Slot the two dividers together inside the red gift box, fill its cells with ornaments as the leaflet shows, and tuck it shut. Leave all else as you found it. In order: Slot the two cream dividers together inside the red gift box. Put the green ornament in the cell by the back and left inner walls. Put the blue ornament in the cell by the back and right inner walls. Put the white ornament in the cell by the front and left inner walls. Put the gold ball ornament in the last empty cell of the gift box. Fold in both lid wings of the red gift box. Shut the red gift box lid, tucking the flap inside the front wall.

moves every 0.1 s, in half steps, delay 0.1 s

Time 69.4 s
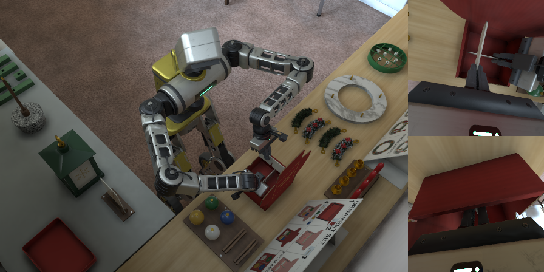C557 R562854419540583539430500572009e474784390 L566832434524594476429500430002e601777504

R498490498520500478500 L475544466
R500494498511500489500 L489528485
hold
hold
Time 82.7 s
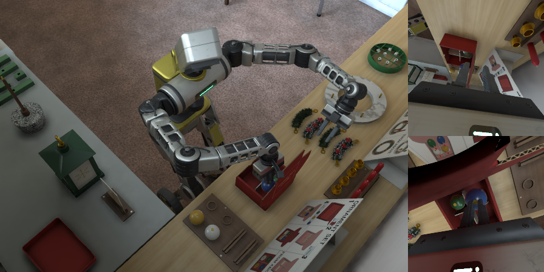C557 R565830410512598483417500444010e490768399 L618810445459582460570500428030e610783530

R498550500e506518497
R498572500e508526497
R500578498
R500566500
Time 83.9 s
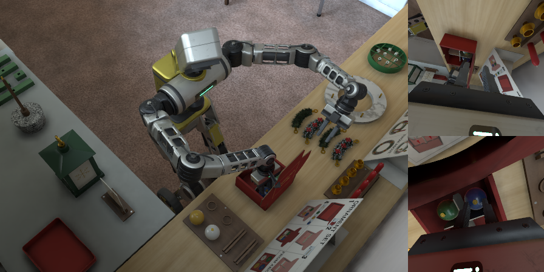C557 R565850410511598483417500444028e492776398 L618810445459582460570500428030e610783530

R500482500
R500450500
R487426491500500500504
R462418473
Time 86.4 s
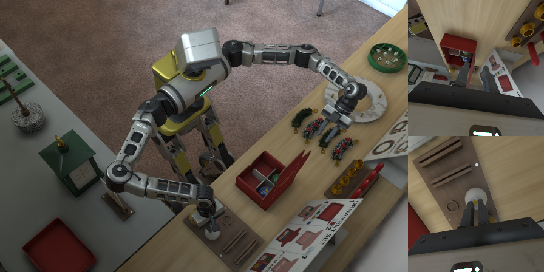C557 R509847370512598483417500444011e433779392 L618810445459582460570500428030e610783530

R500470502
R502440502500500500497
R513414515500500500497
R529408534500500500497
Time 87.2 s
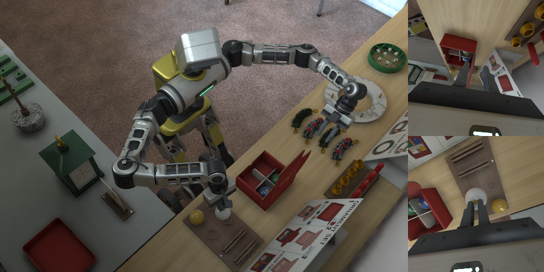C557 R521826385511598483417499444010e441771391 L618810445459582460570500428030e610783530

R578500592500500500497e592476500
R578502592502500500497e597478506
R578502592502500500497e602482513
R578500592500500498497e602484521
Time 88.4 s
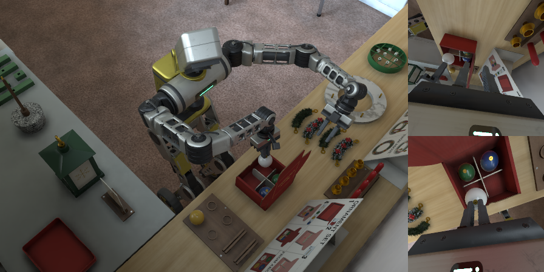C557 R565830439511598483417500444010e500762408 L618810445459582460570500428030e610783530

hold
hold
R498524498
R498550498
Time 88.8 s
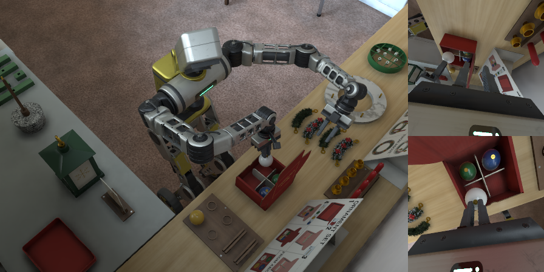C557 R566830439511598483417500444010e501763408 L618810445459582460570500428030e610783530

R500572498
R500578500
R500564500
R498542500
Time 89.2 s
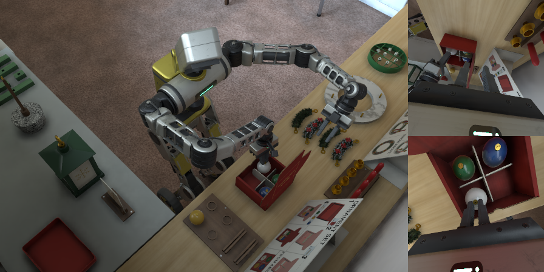C557 R565846439511598483417499444010e503770408 L618810445459582460570500428030e610783530

R500520500
R500506500
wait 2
R500500500500500500500
hold
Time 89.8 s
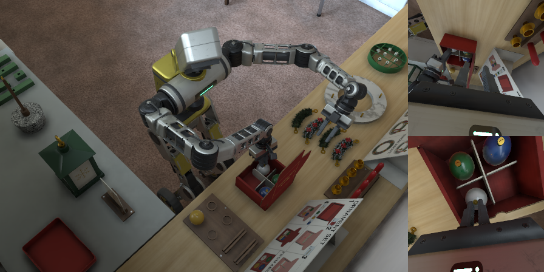C557 R565849439512598482417500444010e504773408 L618810445459582460570500428030e610783530

hold
hold
R500500500500500500518
hold
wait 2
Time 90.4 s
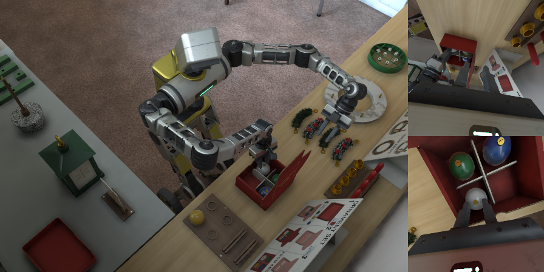C557 R565849439512598482417500444028e504773408 L618810445459582460570500428030e610783530

R500488500
R500456500
R487430491500500500504
R461420471
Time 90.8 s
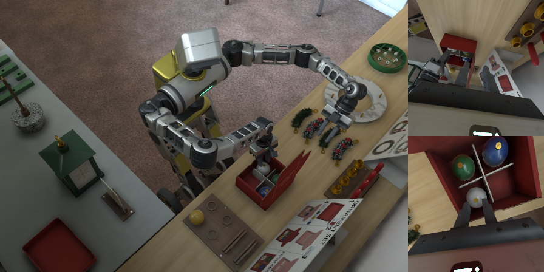C557 R565843439512598482417500444028e503771408 L618810445459582460570500428030e610783530

R433434450
R410464434
R395490425
R391500421e372502455
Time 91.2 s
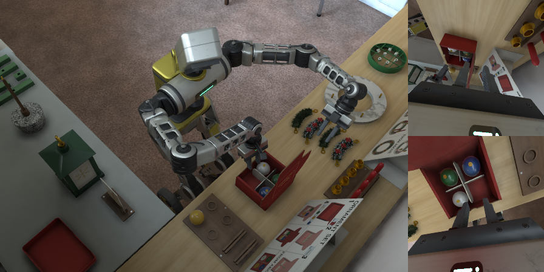C557 R550832427512598483417500444032e487764399 L618810445459582460570500428030e610783530

R393502421e369506467
R393502423e364518478
R393502421e363524492
R391502421e362528506
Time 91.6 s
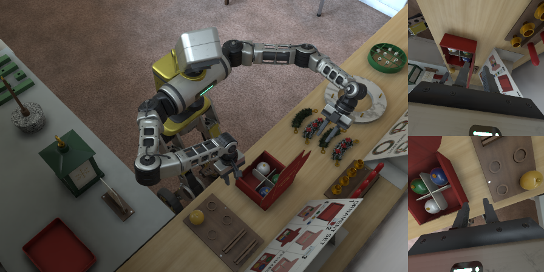C557 R527832410512598483417501444032e459766391 L618810445459582460570500428030e610783530

R391502421
R391502421
R399516424
R416546439
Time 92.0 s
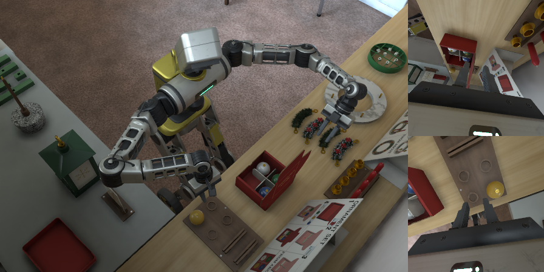C557 R504832393513598483417501444032e429774394 L618810445459582460570500428030e610783530

R442568457
R470570477
R491556493
R500530500
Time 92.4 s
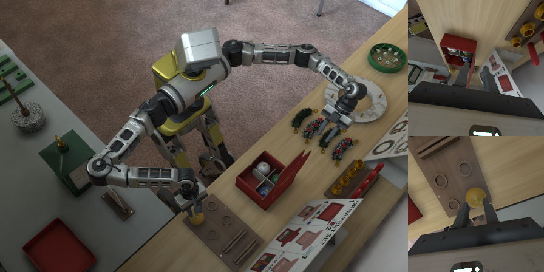C557 R494845385512598483417500444032e416782399 L618810445459582460570500428030e610783530

hold
hold
R500500502500500500475
hold
hold
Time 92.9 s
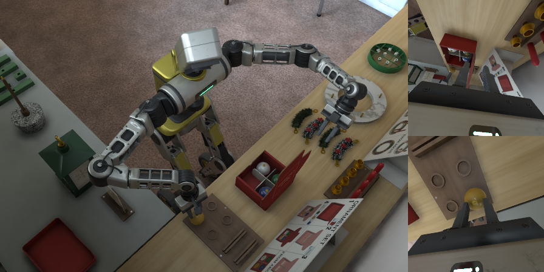C557 R494847385512598483417500444022e416783399 L618810445459582460570500428030e610783530

R502494500
R502466500
R504434502500500500497
R521412516500500500497e519470492
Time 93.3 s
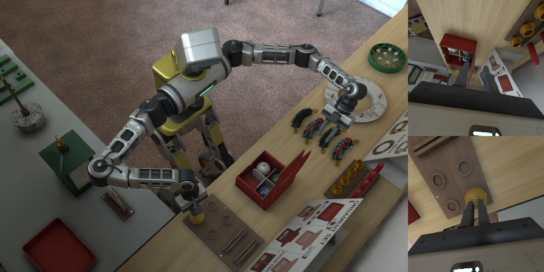C557 R494845385512598483417500444010e416783399 L618810445459582460570500428030e610783530

R545406530500500500497e543450482
R574432548
R594468562502500500497
R605492571
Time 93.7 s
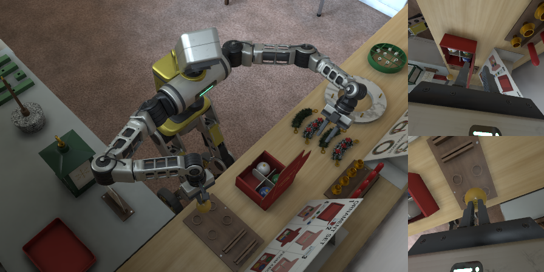C557 R503827392512598482417500444010e425774396 L618810446459582460570500428030e610783530

R607498573500500500497
R609500573500500500497e634460490
R609500571500500498497e633466504
R609502571502500498497e630476517
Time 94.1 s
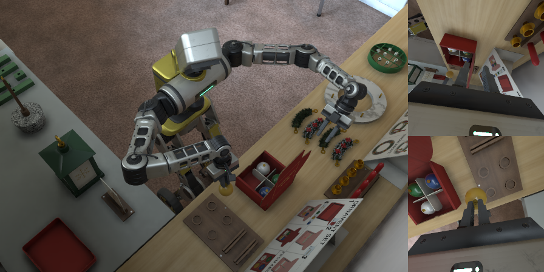C557 R526826407511598482417499444010e453764392 L618810445459582460570500428030e610783530

R604504569502500498497
R585514557500500498497
R560526541500500498497
R530520519500500498497
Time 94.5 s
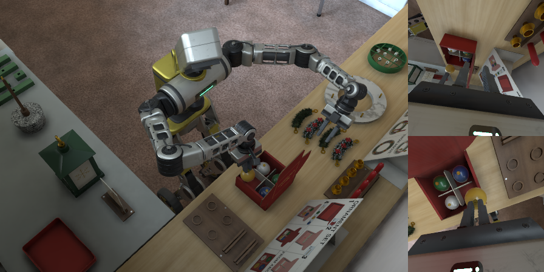C557 R547827422511598483417499444010e479761397 L618810446459582460570500428030e610783530

R510508503500498500497
hold
hold
R498524500
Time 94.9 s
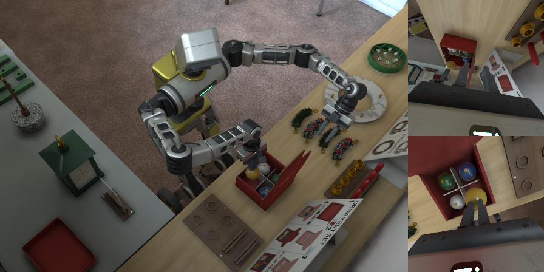C557 R551830425511598483417499444010e484762398 L618810445459582460570500428030e610783530

R498552500
R500574500
R500578500
R500564500500502498500e512526497
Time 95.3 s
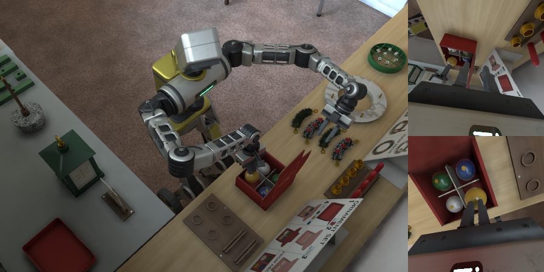C557 R551839425511598483418499443010e485767397 L618810445459582460570500428030e610783530

R500544500
R500522500
hold
hold
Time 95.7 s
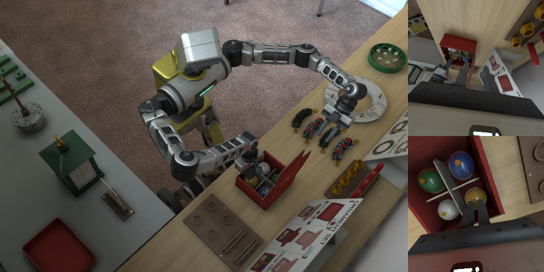C557 R551849425512598483417500444010e487771397 L618810445459582460570500428030e610783530

R500502500502500500516
hold
hold
hold
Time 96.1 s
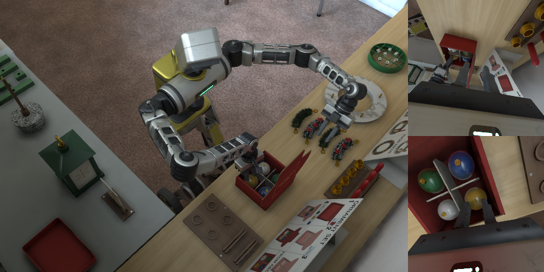C557 R551850425512598483417501444026e487771397 L618810445459582460570500428030e610783530

R500482498
R500452498
R495428492504510500500
R490416481514526499500
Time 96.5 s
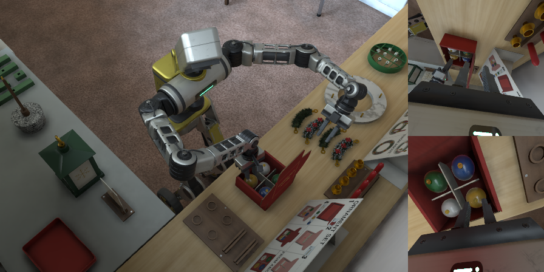C557 R551843424512598483417501445026e486769397 L618810445459582460570500428030e610783530

R487424469522538498500
R485444465524544498500
R485460465526546498500
R485466465526546498500
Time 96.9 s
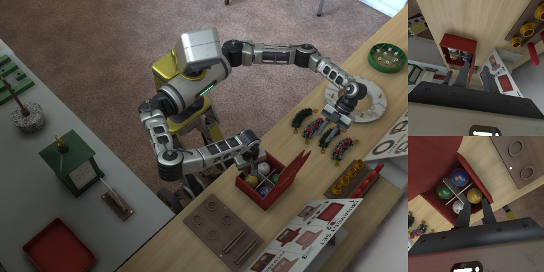C557 R548828418510599496405509471026e477765394 L618810445459582460570500428030e610783530

R487468463524546498500e459498492
R489468461524546498500e461498493
R490466457524544498504e461504493 L491502493
R490464451526544498500e465504495 L476506476
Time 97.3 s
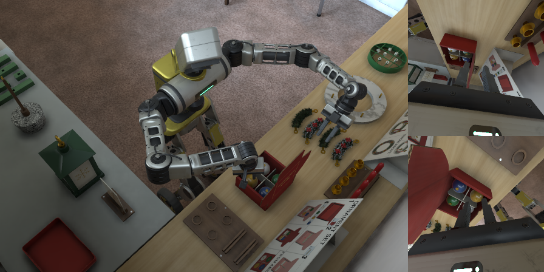C557 R545821410513599511401513507027e468765392 L618810445459582460570500428030e610783530

R493462444526546498500 L463510463
R497460438524546496500 L458516461
R500460432524546496500 L463524467
R506460425524544498500 L472532474
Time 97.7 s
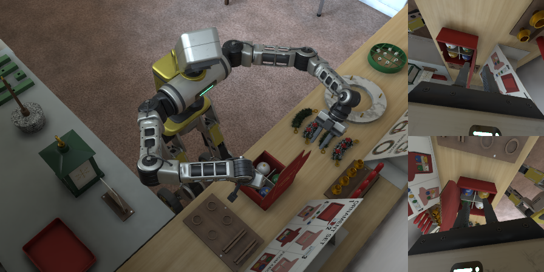C557 R544813397521595523410510542030e461766391 L611812438459582460570500428030e609784526

R520470426524544498500 L482528483
R540490434522542498500 L493514493
R547516458516532499500
R537540491508514497500
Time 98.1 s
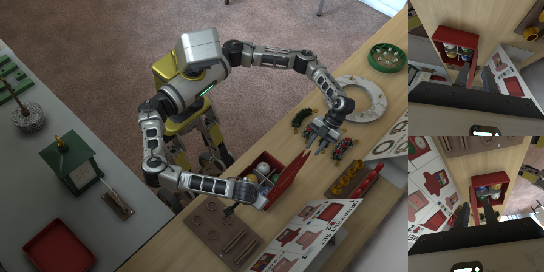C557 R550808382531590531428501569030e465768391 L607817435459582460570500428030e609786524

R521540508
R509520507
hold
hold
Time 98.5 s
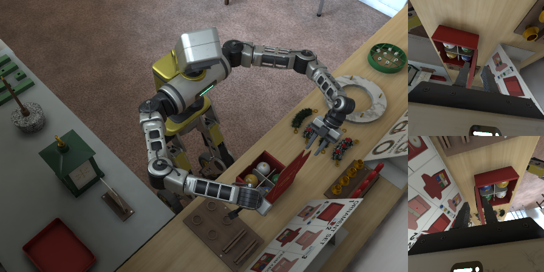C557 R554814383533589532430500572030e469771391 L607817435459582460570500428030e609786524

hold
R505516506500502502500 L491514493
R511532511 L485530485
R515540513 L481538484
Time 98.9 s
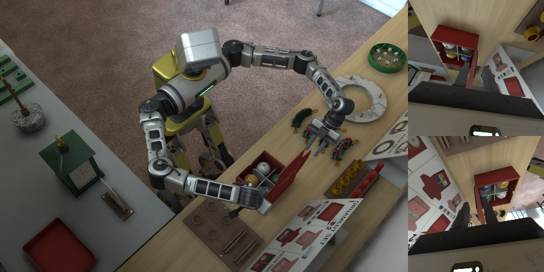C557 R555816384532589532431500572030e469772391 L606819434459582460570500428030e609787524

R515536513 L483532485
R509522509 L489520491
R502508504500500500470 L496506496500500500470
L500500500
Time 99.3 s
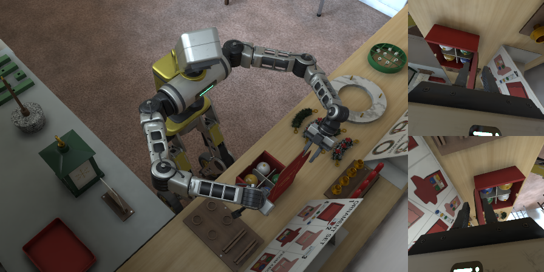C557 R557823386532589532431499572030e471775390 L604824431459582460570500428026e609789522

hold
hold
L500500500500498500500
R496500504500512500500e484490499 L496500504498488500500
R491500509500526498500 L491500509498474500500
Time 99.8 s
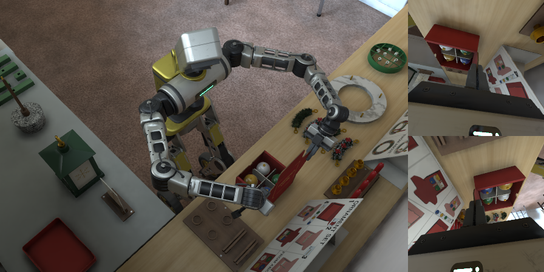C557 R557823386532589532431499572003e470775390 L604824431459582460570500429002e609790522

R487500517500540498500 L485500513498460498500
R486500521500550498500 L481500514498450500500
R486500525500556498500 L477500514498444500500
R488502527498558496500 L473502512496442498500
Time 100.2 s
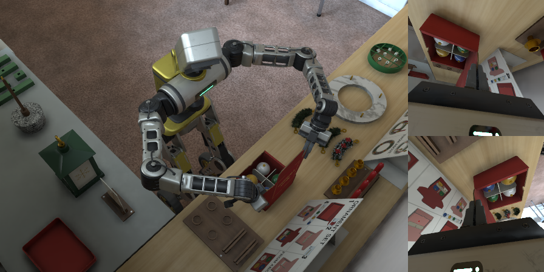C557 R555823389541589521453501588003e461771390 L601824434472582449587499450002e610789533

R492502529498558496500e473462510 L471502511496442498500
R494502529500558496500 L471502509496442498500
R497504530499560494500 L470504505494442499500
R499504532497560494500 L468506503494440499500
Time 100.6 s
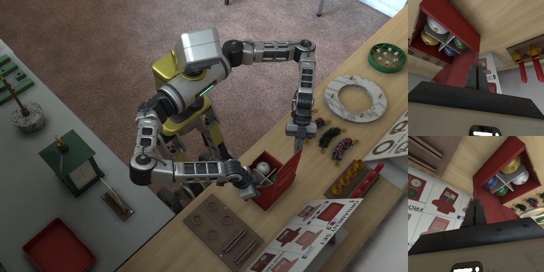C557 R553823395548587500494504600003e455764392 L595825436498580440600496491002e611786540

R501504532497560492500 L468506501492440499500e498494458
R505506530497560490500 L470506497490442499500e495494442
R505508530497556488500 L471508494488444497500
R504512528497552486500 L471510494486448495500
